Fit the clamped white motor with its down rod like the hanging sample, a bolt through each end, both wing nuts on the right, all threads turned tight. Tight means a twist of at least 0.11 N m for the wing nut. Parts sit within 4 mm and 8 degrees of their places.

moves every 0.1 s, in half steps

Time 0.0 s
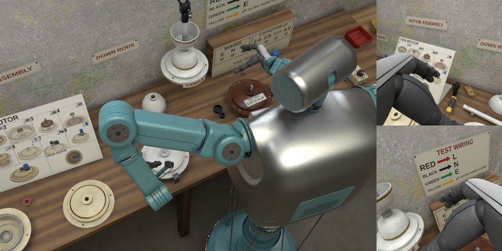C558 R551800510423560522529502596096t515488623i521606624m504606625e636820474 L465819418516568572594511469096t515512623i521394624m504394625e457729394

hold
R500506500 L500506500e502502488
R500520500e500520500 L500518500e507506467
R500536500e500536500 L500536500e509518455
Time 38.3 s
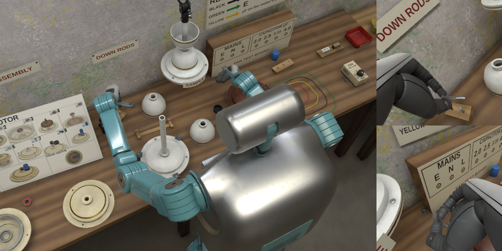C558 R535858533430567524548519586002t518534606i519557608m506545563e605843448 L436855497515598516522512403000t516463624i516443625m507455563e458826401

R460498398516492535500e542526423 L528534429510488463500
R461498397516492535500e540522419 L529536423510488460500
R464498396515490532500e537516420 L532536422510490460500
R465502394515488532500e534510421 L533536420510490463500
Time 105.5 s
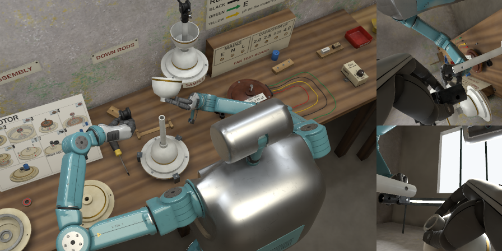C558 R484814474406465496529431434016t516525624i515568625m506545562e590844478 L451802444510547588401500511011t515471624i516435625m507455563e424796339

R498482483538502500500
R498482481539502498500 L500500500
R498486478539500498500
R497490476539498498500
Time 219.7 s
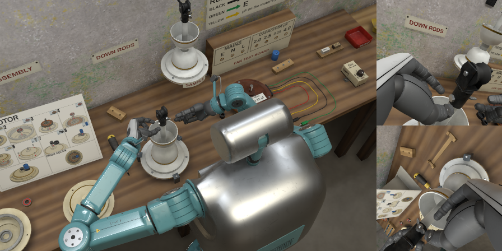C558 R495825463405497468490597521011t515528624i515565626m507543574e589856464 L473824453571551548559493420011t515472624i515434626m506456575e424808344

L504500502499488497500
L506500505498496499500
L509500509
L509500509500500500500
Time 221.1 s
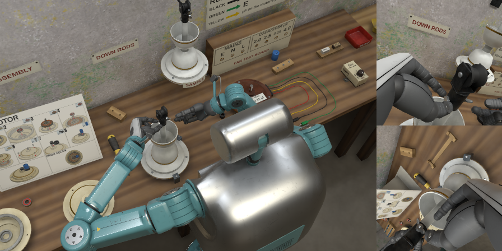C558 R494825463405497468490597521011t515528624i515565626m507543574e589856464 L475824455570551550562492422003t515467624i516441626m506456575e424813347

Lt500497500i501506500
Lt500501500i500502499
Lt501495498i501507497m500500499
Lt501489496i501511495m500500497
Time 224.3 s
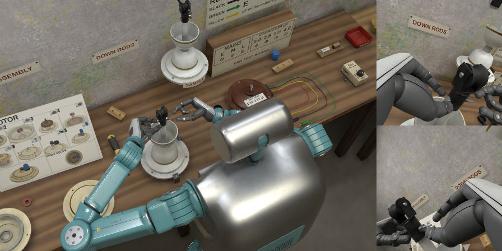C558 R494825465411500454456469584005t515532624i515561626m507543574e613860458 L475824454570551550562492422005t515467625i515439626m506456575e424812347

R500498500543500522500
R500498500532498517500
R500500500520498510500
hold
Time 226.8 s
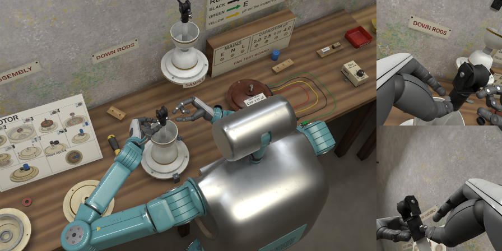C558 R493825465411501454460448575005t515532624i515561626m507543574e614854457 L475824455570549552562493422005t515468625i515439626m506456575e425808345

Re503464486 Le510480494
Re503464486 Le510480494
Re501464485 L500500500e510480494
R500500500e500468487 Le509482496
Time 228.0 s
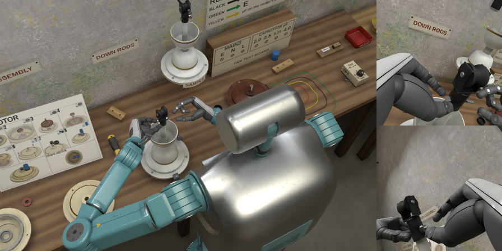C558 R493825465411500454461448575005t515532624i515561626m507543574e614841452 L475824455570549552563493422005t515468625i515439626m506456575e429801343

L501500498518492491500
L502502496521492490500
L502502496518492491500
L504502502513494493500
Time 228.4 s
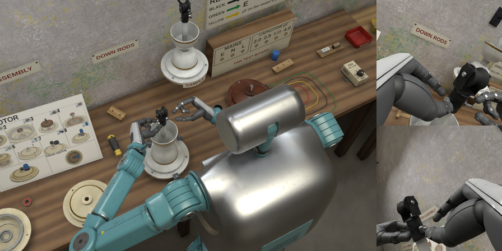C558 R494825465411500454460448575005t515532624i515561626m507543574e614841452 L475824454570536562567499426005t515468625i515439626m506456575e433808339

L506500505
L506500505
L504500502
hold
Lt500496500i500504500
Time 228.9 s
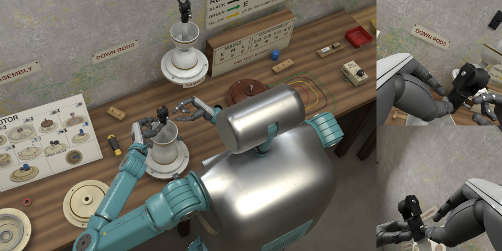C558 R494825465411500454461448575005t515532624i515561626m507543574e614841452 L476824455569535563567500426005t515468625i515439626m506456575e435811339

Lt500494500i501506500
Li501507500
Lt500498499i500503499
Lt500493497i501508497m500501499
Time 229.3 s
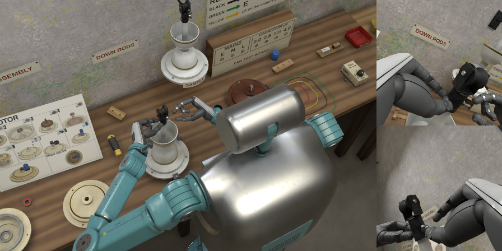C558 R494825465411500454461448575005t515532624i515561626m507543574e614841452 L476824455569535563567500426001t515465625i516442627m506456575e435811339

Lt501487495i502512495m500500497
Lt502484494i503515494
Lt502485495m500500497
Lm500500497
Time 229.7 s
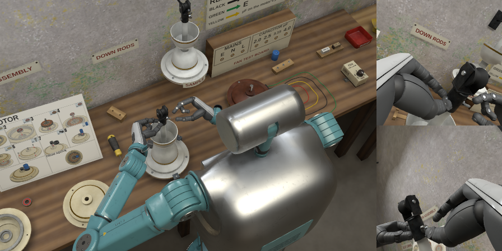C558 R493825465411500454461448575005t515532624i515561626m507543574e614841452 L476824455569535563567500426000t515464624i517443626m506456572e435811339

Lm500500497
Lm500500497
hold
Lm500500497
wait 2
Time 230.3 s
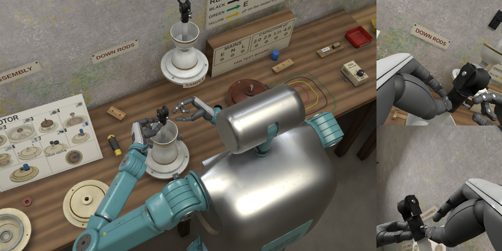C558 R493825465411500454461448575005t515532624i515561626m507543574e614841452 L476824455569535563567500426000t515464624i517444626m506456566e435811339

L501500503500508500500m500500497
L500500504500514500500
L499500506499518502500
L499500506500518500500m500499498
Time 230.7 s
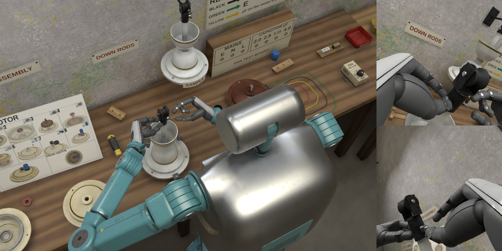C558 R493825465411500454461448575005t515532624i515561626m507543574e614841452 L476824456574535557561500420000t515464624i517444625m507456564e431806341

L500500504500518500500
L500500504500516500500
L503500504500506500500
L504500500500494500500
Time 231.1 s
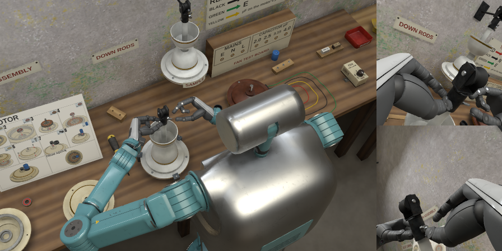C558 R493825465411500454461448575005t515532624i515561626m507543574e614841452 L476824456580535549553500415000t516464624i517444625m506455562e428799344

hold
hold
hold
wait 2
L504498502t503477491i503521491m500500501
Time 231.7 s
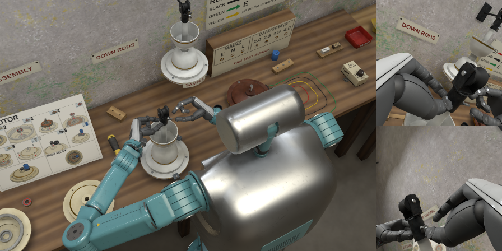C558 R493825465411500454460448575005t515532624i515561626m507543574e614841452 L476824456578535551555499417000t516464624i517444625m506455562e429802343

Lt505469485i505529485
L505500503t505468485
Li506529484
hold
hold
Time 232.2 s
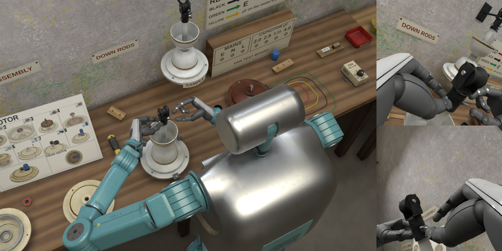C558 R493825465411501454460448575005t515532624i515561626m507543574e614841452 L477824456578535551555500417000t516463624i516444625m507455563e429802343

R489502499495496502500
R477502497490492502500
R473500495491492500500
R479500493
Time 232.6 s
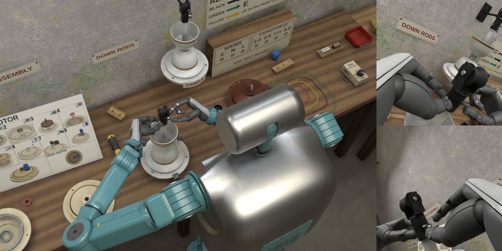C558 R489825464413498450457451576005t515532624i515561626m507543574e610841454 L477824456578535551555500417000t516463624i516444625m507455563e429802343

R488500494
hold
hold
R502500501
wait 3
R504502502
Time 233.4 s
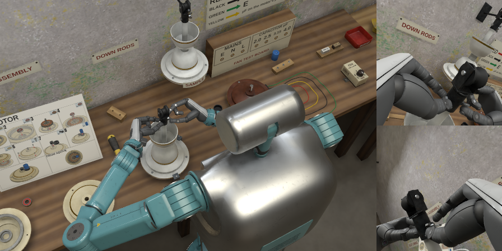C558 R488825463413498450457451576005t515532624i515561626m507543574e609841454 L477824456578535551555500417000t516463624i516444625m507455563e429802343

hold
hold
hold
R499500502488500494500
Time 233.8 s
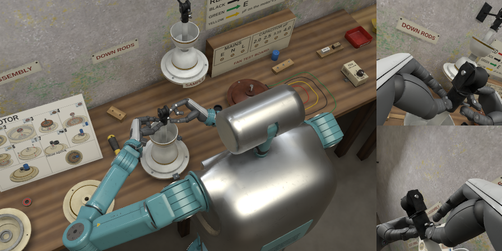C558 R488825463413498450457452577005t515532624i515561626m507543574e609841454 L477824456578535551555500417000t516463624i516444625m507455563e429802343

R499500502477500488500
R502500501472498485500
R503500499473498483500
R500500500474500484500
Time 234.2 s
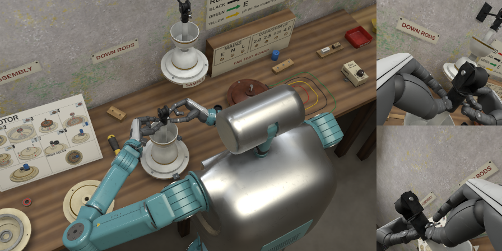C558 R488825463414497450452473584005t515532624i515561626m507543574e611840455 L477824456578535551555500417000t516463624i516444625m507455563e429802343

R500500500478500486500
R502500501479500489500
R502500501479500489500
R502500501479500489500
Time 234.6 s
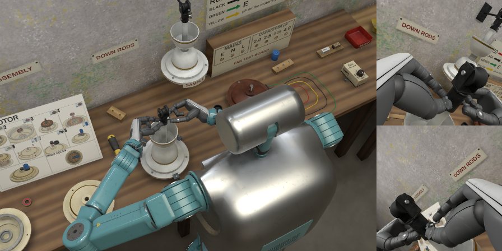C558 R488825463413497450451491587005t515532624i515561626m507543574e612840455 L477824456578535551555500417000t516463624i516444625m507455563e429802343

R502500501480498487500
R502500501480498487500
R500500500480500487500
R500500500480500487500t502501500
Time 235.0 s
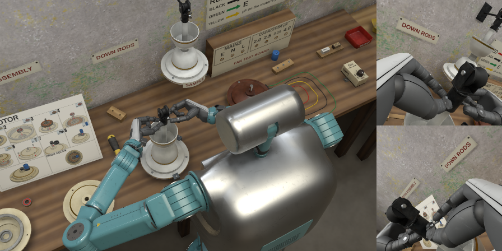C558 R488825463413497450450509586006t513531624i515562626m507543574e612839456 L477824456578535551555499417000t516463624i516444625m507455563e429802343

R502502501479500489500t503501500
R502502501479498489500i500499499
R500502500480498487500t505502500
R500502500485500490500t506502500
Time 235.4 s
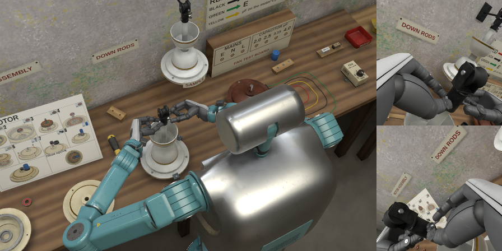C558 R488825463414497450451525584006t511531625i516562625m507543574e612838458 L477824456578535551555499417000t516463624i516444625m507455563e429802343

R502500501504500502500t507503499 L502500501
Rt508503499
Rt509503499
hold
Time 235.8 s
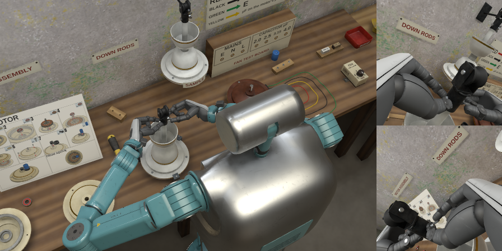C558 R488825463414497450450521584006t513531624i516562625m507543574e612838457 L476824456578535551555500417000t516463624i516444625m507455563e429802343

Rt509503500i499499500
R502500501502500501500t506502500
R502500501512500508500t503506499i500495499m500500499
R502500501522502514500t503509498i501492498m500500497 L504500502
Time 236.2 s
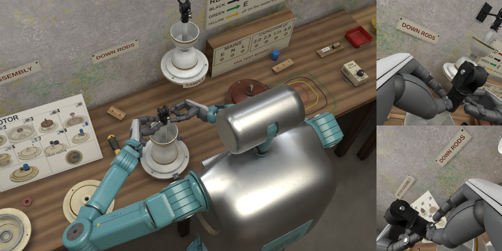C558 R488825463414497450450514585005t513532624i516561625m507543574e612839457 L476824456578535551555499417000t516463624i516444625m507455563e429802343

R504500502529502517500t503508498
R505500503529502517500i500494498
R515502510522500514500t502503499i500498499
R527500518514500507500t501497500i499504500m500500502
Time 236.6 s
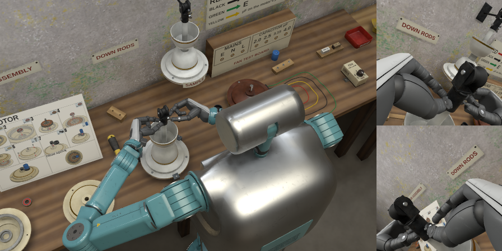C558 R490825464413497450450492586000t515536623i516557624m507543571e613839455 L476824456578535551555500417000t516463624i516444625m507455563e429802343

R537502524507500504500t501492501i499509501
R540500523
R528500515m499500502 Le507514499
Le513528496
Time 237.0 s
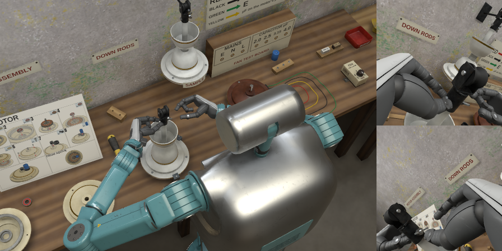C558 R497825468413497450450490586011t515528624i515566625m506543574e620836458 L477824456578535551555500417000t516463624i516444625m507455563e429802343

L504500502e519538494
Rt500499500 Le522542493
Lt503469485i506529485m500500499e526546493
L505500503500506500500e514526503
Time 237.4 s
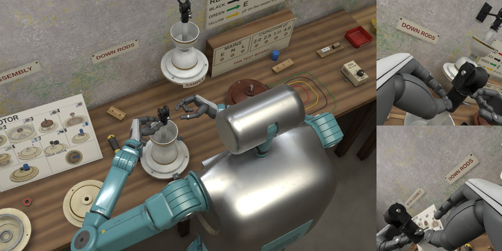C558 R497825468414497450450490586012t515528624i515566625m506543575e620836458 L477824456578535551555499416000t516463624i516444625m507455563e433810341

L504500505500514500500
L503502506500518500500
L503500508500518500500
L502502505500508500500e484472514
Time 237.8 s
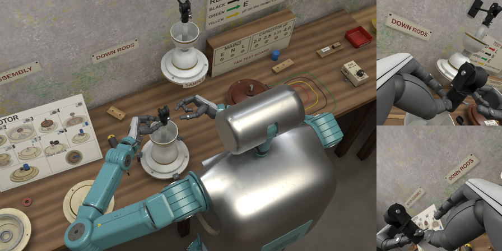C558 R496825468413497450450490586012t515527624i515566625m506543575e620836458 L476824456584535542545499411000t516463624i516444625m507455562e430804344

L503502504500496500500e497494501
L504500502500492500500e503506495
hold
hold
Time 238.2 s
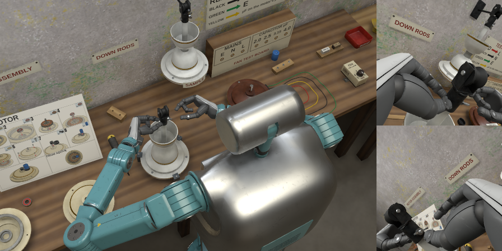C558 R497825468413497450450490586012t515527624i515566625m506543575e620836458 L476824456582535545549500413000t515463624i516444625m507455562e429803344

hold
L504500502
R504500502t500496500i500504500 L502500501
R510500503t500490500i500510500 L496500498
R519498503t500488500i500513500 L494500495t503477491i504521491
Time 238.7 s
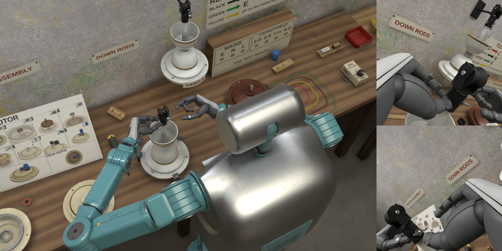C558 R498825468413497450450490586021t515521624i515572625m506543575e621836458 L476824456582535545549500413000t515463624i516444625m507455562e429802344

R532494503 L494500495t501493498i501507498
R544490502t500495500 Lt500501500i500499500
R550490503 Lt500502500
R554490505 L498500499t500502500i500499500
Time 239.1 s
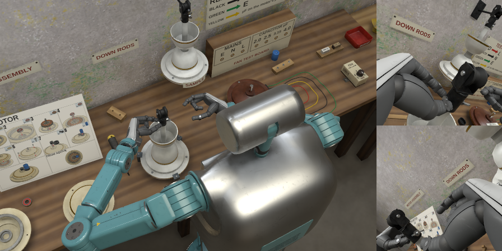C558 R507823469413497450451490586031t515515624i515580625m506543575e629833458 L475824456582535545548500413002t515466624i516442626m507455562e428801343

R551490506 L493498496t500502500i500498500
R547492504 L482496491t500505500i499494500m500500502
R535494502 L470494484t500511500i499488500m500501505
R521496502 L459494479t500514500i499486500m500503506
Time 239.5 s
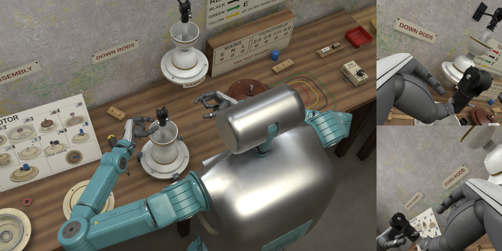C558 R516821470413497450451490586032t515515624i515580625m506543575e639828458 L471823453582535545549500413013t515473624i515433626m507456566e427795342

R511498501 L451492472t500510500m500500505
L447490463m500500503
L444486460m500500506
R498500499 L442486461
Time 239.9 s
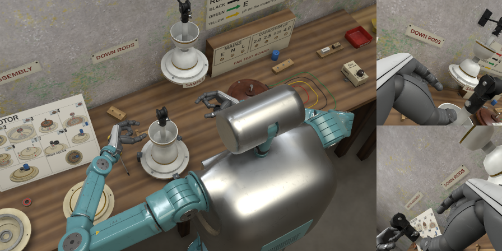C558 R517821470413497450450490586032t515515624i515580625m506543575e640827458 L459821446582535545549499413024t515480624i515426626m507457572e429792333

L448486466
L460490473e517508473
L475494483e513514484
L488498492
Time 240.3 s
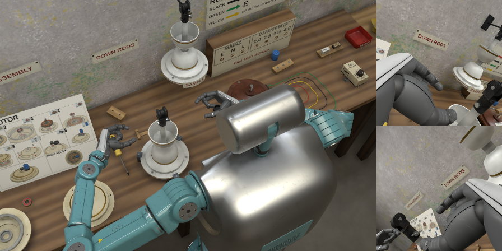C558 R517821470413497450450490586032t515515624i515580625m506543575e640827458 L452819441582535545549500413024t515481624i515426626m507457574e432793327

hold
hold
hold
hold
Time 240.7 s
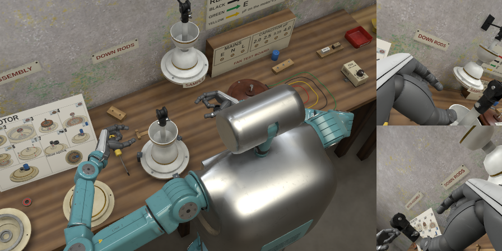C558 R517821470413497450450490586032t515515624i515580625m506543575e640827458 L452819441582535545549500413024t515481624i515426626m507457574e433793327

hold
hold
hold
hold
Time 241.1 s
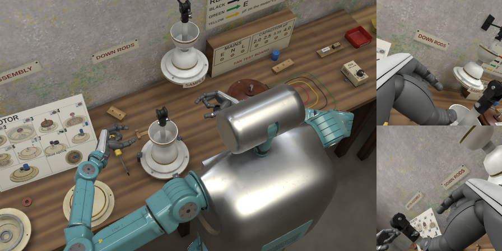C558 R517821470413497450450490586032t515515624i515580625m506543575e640827458 L452819441582535545549500413024t515481624i515426626m507457574e433793327

done
